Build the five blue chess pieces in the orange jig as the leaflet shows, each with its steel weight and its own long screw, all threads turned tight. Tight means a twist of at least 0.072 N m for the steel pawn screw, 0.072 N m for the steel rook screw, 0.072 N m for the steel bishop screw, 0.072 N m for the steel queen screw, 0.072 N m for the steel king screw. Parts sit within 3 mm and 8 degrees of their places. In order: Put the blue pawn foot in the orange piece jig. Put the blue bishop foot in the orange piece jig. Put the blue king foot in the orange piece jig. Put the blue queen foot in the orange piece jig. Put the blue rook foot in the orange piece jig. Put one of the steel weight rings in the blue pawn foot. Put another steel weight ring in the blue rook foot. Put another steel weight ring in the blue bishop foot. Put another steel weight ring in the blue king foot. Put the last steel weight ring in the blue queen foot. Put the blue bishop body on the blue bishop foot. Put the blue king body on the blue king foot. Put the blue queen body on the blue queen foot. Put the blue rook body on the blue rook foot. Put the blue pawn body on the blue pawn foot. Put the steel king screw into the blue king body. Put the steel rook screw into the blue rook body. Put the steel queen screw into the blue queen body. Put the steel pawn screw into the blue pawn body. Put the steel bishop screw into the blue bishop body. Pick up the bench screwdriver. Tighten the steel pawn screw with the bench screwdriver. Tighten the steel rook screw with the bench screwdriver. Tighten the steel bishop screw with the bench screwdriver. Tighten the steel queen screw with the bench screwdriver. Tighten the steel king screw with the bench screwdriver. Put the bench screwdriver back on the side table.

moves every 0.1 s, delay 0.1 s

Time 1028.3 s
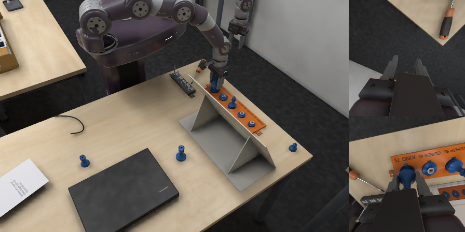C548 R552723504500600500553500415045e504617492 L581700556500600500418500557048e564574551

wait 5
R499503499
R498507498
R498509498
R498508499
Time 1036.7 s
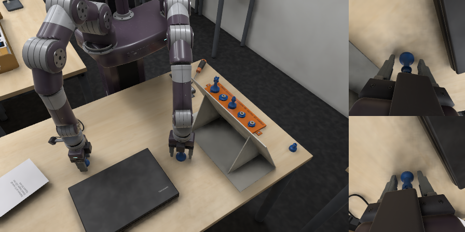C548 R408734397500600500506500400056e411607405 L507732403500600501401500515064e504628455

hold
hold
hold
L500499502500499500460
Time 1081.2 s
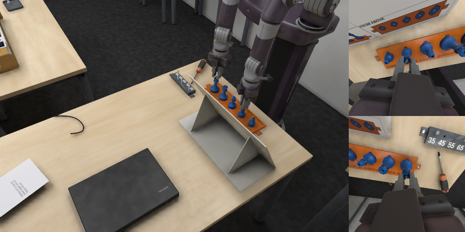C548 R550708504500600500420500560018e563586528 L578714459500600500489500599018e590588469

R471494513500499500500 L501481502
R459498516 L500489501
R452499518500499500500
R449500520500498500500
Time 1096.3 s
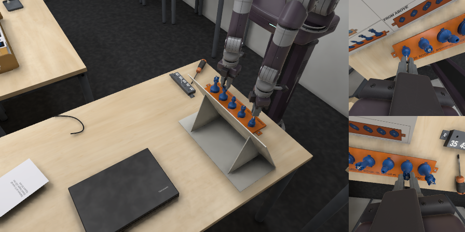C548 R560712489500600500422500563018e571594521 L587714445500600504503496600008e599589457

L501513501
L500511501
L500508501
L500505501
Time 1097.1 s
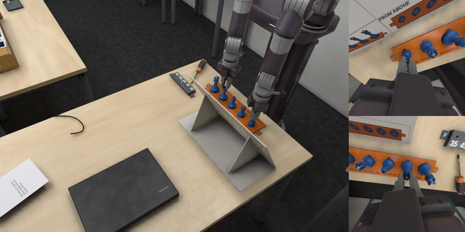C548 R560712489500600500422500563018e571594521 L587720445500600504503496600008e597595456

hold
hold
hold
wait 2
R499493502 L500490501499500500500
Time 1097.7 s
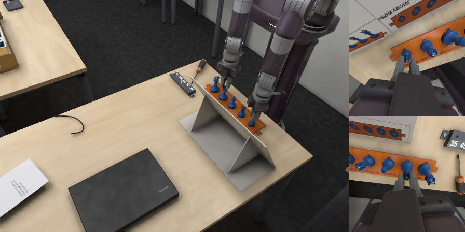C548 R560712489500600500422500563018e571594521 L587720445500600505503495600018e598595456

R497486503 L500481501498500500500
R489482507 L500478501497500501500
R480485512 L500482501496500501500
R468492517 L500489501
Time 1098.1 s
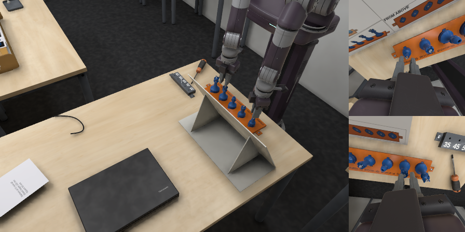C548 R555706491500600500422500563018e569589524 L587713444499600501503499600018e599587458

R458499521
R453503524
R452504524
R452504524
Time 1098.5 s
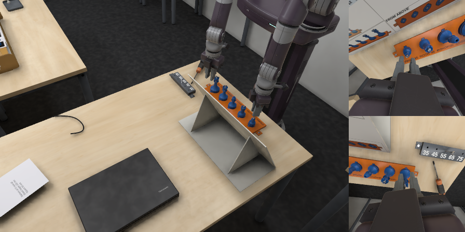C548 R537707500501600500422500563018e556589530 L587712444499600500503500600018e599587459

R452504525
R452504525500501501500
R454503524
R461504520
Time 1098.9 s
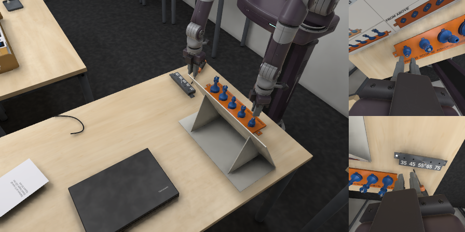C548 R517709510501600500423501564018e544593538 L587712444499600500503500600018e599587459

R471505515
R483507509
R493508505
R498506502
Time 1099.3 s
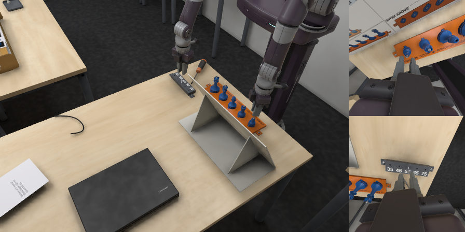C548 R508712515500600500423500564018e539597541 L587712444499600500503500600018e599587459

hold
hold
hold
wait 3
R501506503
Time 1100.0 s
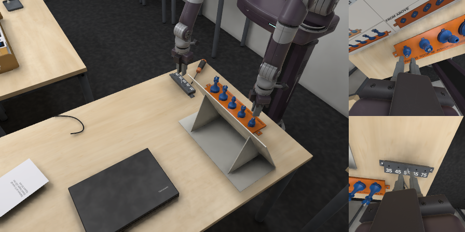C548 R508712515500600500423500564018e539598541 L587712444499600500503500600018e599587459

R502512505
R501515504
R500514502
R500508501
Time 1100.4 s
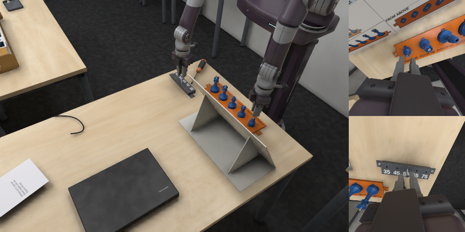C548 R508718516500600500423500564018e538602540 L587712444499600500503500600018e599587459

hold
R501499501
hold
R500499501500500500482
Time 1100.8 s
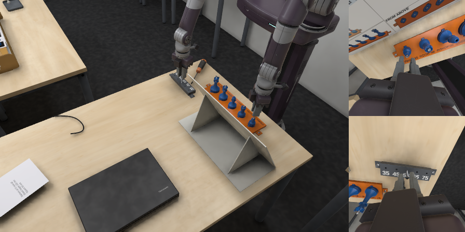C548 R509719516500600500423500564018e538603540 L587712444499600500503500600018e599587459

hold
hold
hold
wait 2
R501490501 L504492500
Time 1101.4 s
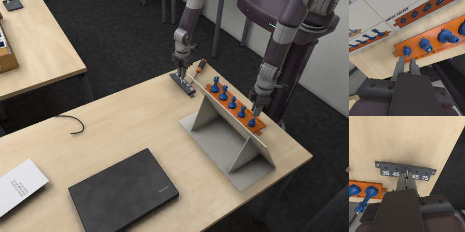C548 R509719516500600500423500564008e538603540 L587712444499600500503500600018e599587459

R501480500 L508484499
R504472498 L512476499
R510470495 L514472499
R521476488 L511477499
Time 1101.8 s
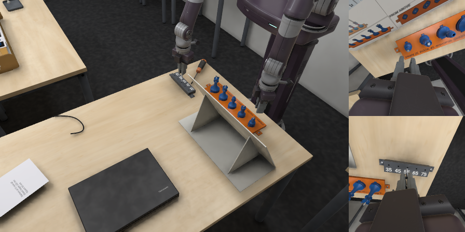C548 R510709515499600500423500564008e540594541 L591703444499600500503500600018e604578460

R532483480500501499500 L508485499
R540488474 L504493499500500499500
R544488472500501499500
R546488470500501500500
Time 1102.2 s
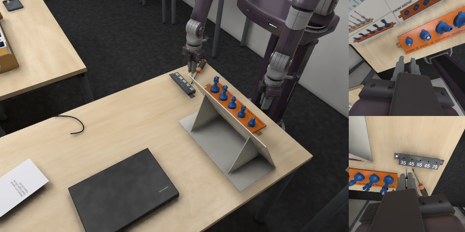C548 R525703504500600500424500565008e551588534 L593700443500600500504500600018e606575461

R546488471
R546488471500501499500
R546487470
R546487470499501499500
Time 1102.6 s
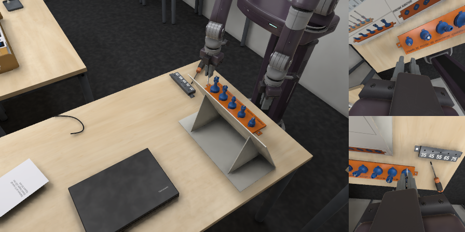C548 R544698491500600501425499566008e564584528 L593700443500600500503500600018e606575461

R545488471499501500500
R544488471
R541490473500501499500
R534497479
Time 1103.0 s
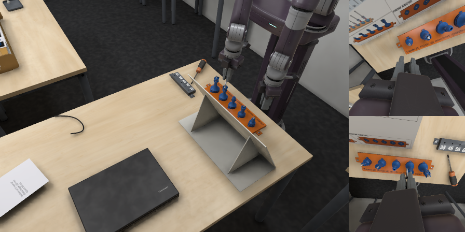C548 R562693479499600501426499567008e576584523 L593700443500600500503500600018e606575461

R523505486499501499500
R513510492
R505511498
R502507501
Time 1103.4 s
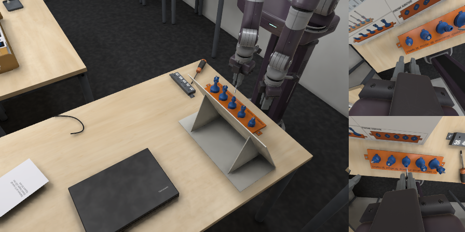C548 R568697474500600500426500567008e579588520 L593700443500600500503500600018e606575461

hold
hold
R500499501
hold
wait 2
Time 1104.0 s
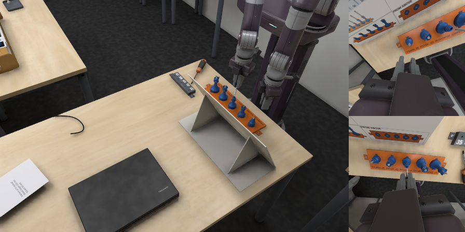C548 R568698474500600500426500567008e579588520 L593700443500600500503500600018e606575461

hold
R500504501
R500509501
R500510501
R500507500
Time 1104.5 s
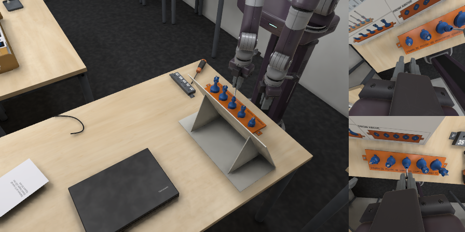C548 R568701474500600500426500567008e579591519 L593700443500600500503500600018e606575461

R501506501
R501505502
R500503502
R500500501
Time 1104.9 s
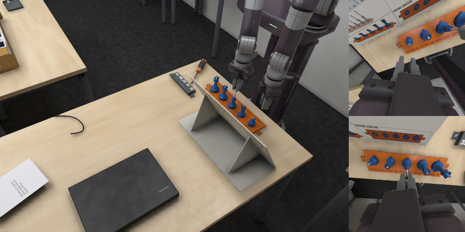C548 R568703474500600500426500567008e579592518 L593700443500600500503500600018e606575461

hold
hold
hold
R500509501
R500518501
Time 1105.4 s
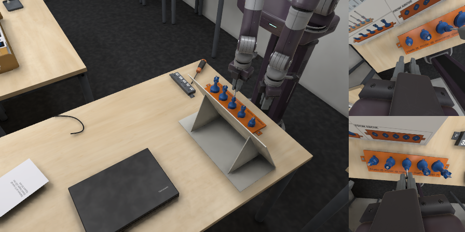C548 R568704474500600500426500567008e579593518 L593700443500600500503500600018e606575461

R500524501
R501522501
R501517501
R501510501
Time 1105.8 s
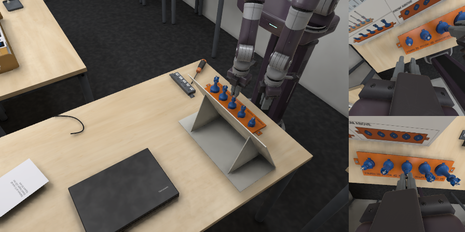C548 R569714474500600500426500568008e578601516 L593700443500600500503500600018e606575461

R500504501
R500501501
hold
hold
R500500501500500500510
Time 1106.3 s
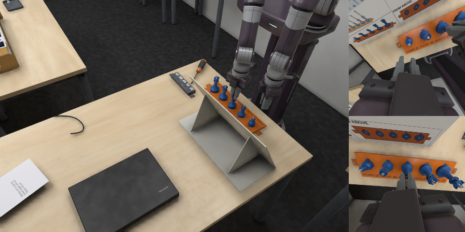C548 R569715474500600500426500567008e578602516 L593700443500600500503500600018e606575461

hold
hold
hold
hold
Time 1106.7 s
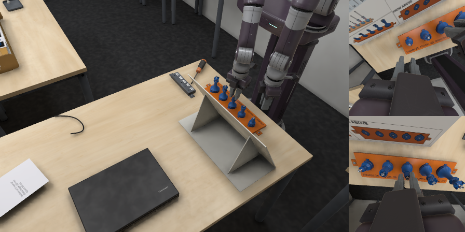C548 R568715474500600500426500567018e578603516 L593700443500600500503500600018e606575461

hold
R500490501
R500481501
R500477501
R501481502
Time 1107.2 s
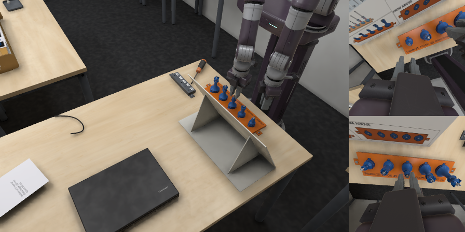C548 R568710474500600500426500567018e579597517 L593700443500600500503500600018e606575461

R501489502
hold
hold
R500499501 L500498501
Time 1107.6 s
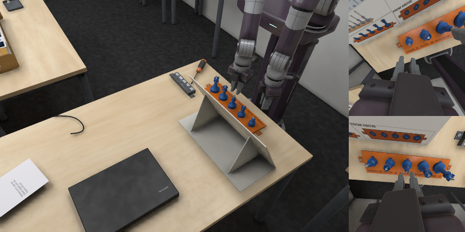C548 R569706474500600500426500567018e579595517 L593700443500600500503500600018e606575461

R500494501e499494497 L500494502
R500487501e499486497 L500487502
R500479501e500480498 L500479501
R501475502e500476499 L501474501e501476500
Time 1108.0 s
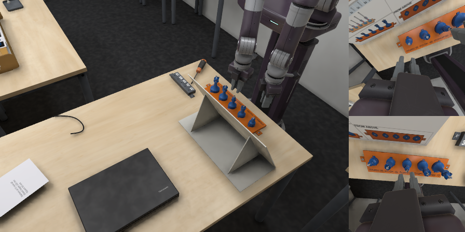C548 R568702474500600500426500567018e579590517 L593695443500600500503500600018e605570460

R501470502e500472499 L501470501e501472500
R500469501e500471500 L501469501e501471501
R500471501e500474500 L500471502e501474501
R500477502e500479500 L500477502e500479499
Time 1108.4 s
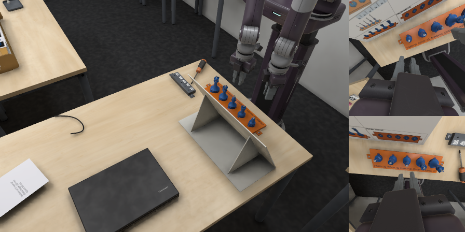C548 R568690474500600500426500567018e579578517 L593683443500600500503500600018e606558461

R500484501e500485499 L500484501e499485498
R500492501
hold
hold
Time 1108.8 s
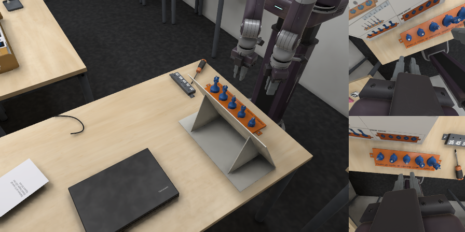C548 R568686474500600500426500567018e578574517 L593679443500600500503500600018e605555460

hold
hold
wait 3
R497502509500509500538 L494494504500503500540
R493505518500519500500 L487488508500506500540
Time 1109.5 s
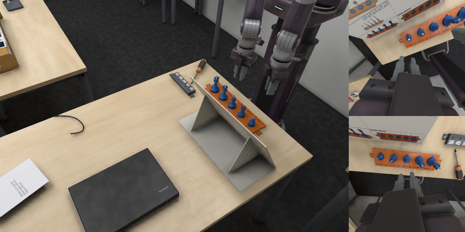C548 R568686474500600500427500568018e578574517 L593679443500600500504500600018e605554461

R487509530500531500500 L476479513500511500537
R483512539500541500500 L468473516500515500500
R481514544500546501500 L463470518500517500500
R481515544500547501500 L462469518500517500500
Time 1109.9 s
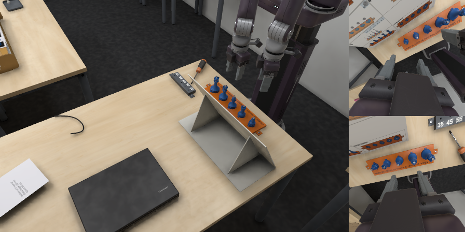C548 R563690487501600500468500595056e572572520 L582670448500600500521500598059e601547470

R482515543500547500500 L462469518500518500500
R482514543500547500500 L462469517501517500500
R482514544500547501500 L465471516501516500500
R482514543501546501500 L470475514501514501500
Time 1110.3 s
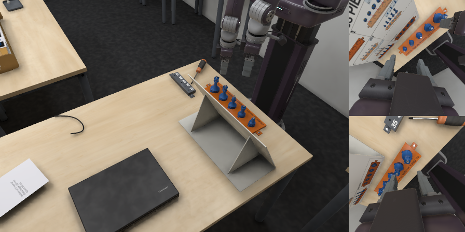C548 R555697505501600500536500593056e563574526 L566657455501600500544500590059e598542479

R482515544501547500500 L478482511500510501500
R481515543500547500500 L486488507500506500500
R481515543500547501500 L494494504500503500500
R481514543500547501500e477513528 Le499499500
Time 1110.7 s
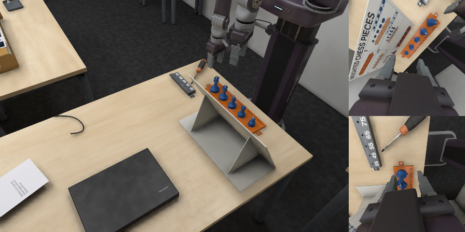C548 R547704523501600500587499550056e552578533 L557651459500600500556500583059e597540483

R482514544500547501500
R484515543500545500500
R486515539500541500500 L501499501
R488514532500534501500
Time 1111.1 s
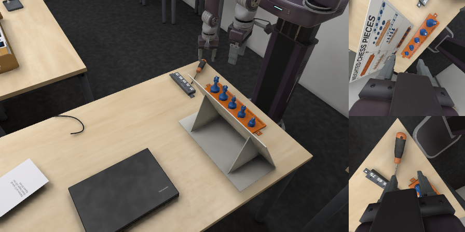C548 R539710540501600500599499485056e547584549 L557651459500600500556500583059e597540482

R492512520501521501500
R497511509501509501500
R500507503
hold
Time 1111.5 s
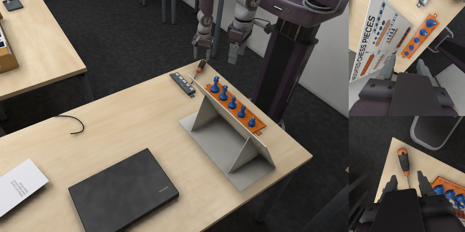C548 R536715548501600500591500459056e544589553 L557651459500600500556500583059e597540482

R501499500500500500500
hold
hold
hold
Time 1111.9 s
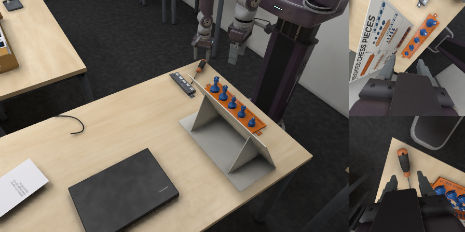C548 R536715548500600500591500459056e543589552 L557651459500600500556500583059e597540482

hold
L501500500
R502499500
hold
hold
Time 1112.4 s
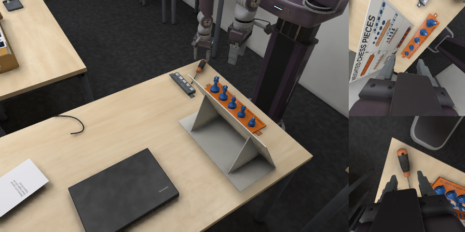C548 R536715547500600500591500459056e544589552 L557651459500600500556500583059e597540482

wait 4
R500509502
R499518503
R499524504 L501499500
R499524503
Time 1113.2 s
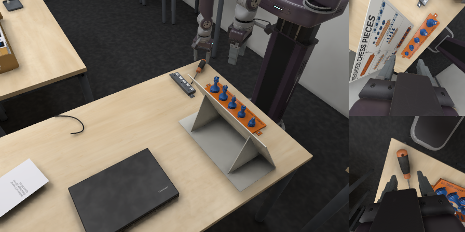C548 R536721548501600500591500459056e543595553 L557651459500600500556500583059e597540482

R500523502
R500520501
R500517501
R500513500
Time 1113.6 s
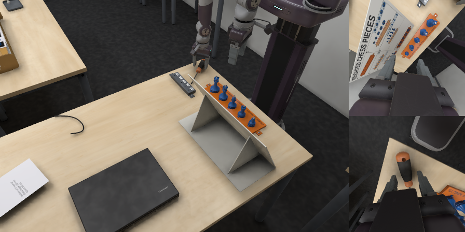C548 R536730549501600501591499459056e543605553 L557651458500600500556500583059e597540482

R500507500
R501502500
hold
hold
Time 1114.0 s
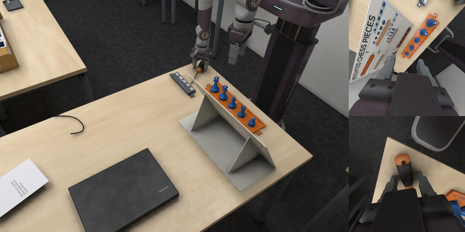C548 R536733549501600500591500459056e543607553 L557651458500600500556500583059e597540482

hold
R500499500500500500460
R500499500500500500460
R501499501500500500460
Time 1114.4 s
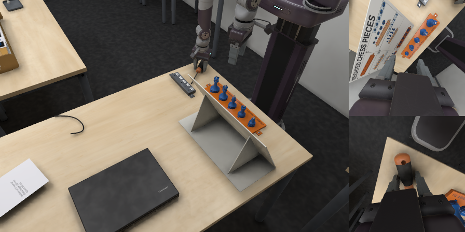C548 R535733549500600500591500459032e543607553 L557651458500600500556500583059e597540482

R501499501500500500490
R501499501500500500490
R501499501500500500490
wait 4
R500490500499499501500 L494499508
R497479501499495500500 L486499516
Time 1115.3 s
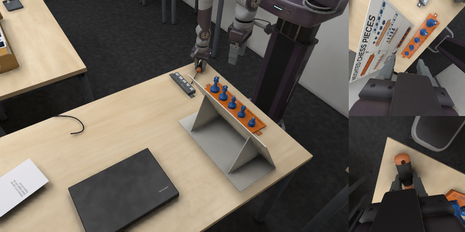C548 R536733549501600500591500459032e543605554 L557651459500600500556500583059e596540483

R488468503500482500500 L475499528
R478461505500469500500 L466499537
R470459506500458500500e468459501 L461498541e488506511
R466461507500453500500e463462501 L460498541e490507512
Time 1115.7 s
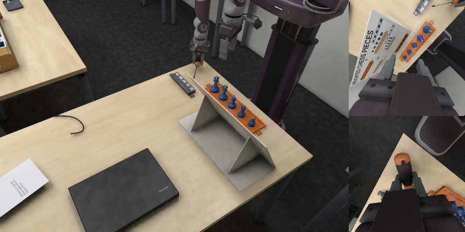C548 R529719550500600499599500489032e536591555 L545651471501600500556500583059e589543490

R466463508501451499500e469465505 L463499539e480514521
R467463508501451499500 L467499535
R466463507500451500500 L477499526
R465462506500450500500 L486499517
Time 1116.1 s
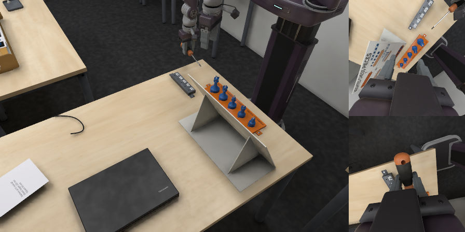C548 R514704553500600500582500557032e527576559 L530650486501600500556500583059e582548498

R466462506500451500500 L494498508
R464462506500451500500
R465463506500451500500
R467465505500453501500
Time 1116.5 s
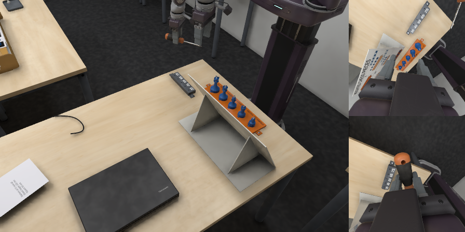C548 R499688556500600500525500597032e527566566 L527650489500600500556500583059e581549499

R474470497500460505500
R483478488499468509500
R494487476497478514500
R503494467495485517500
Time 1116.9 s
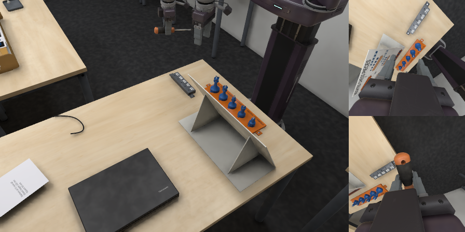C548 R489678554492600497471500596032e529560566 L527650489500600500556500583059e581549499

R508497462492489519500
R510497461491490519500
R512497462490491519500e518503483 Le499501501
R514497461490491518500e518507482
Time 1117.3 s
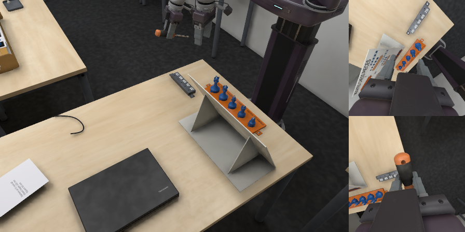C548 R492677538467593484456499590032e536559558 L527650489500600500556500583059e581549499

R516496461489491518500e516510483 Le500501500
R517495462488490518500
R519496463487490517500
R520496464487490516500
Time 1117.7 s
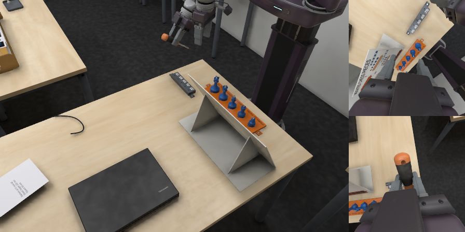C548 R497675523448578466444499583032e542564551 L527650489500600500556500583059e581549499

R522495465486490516500
R523495466485490516500
R525495467484490515500
R526495468484490515500
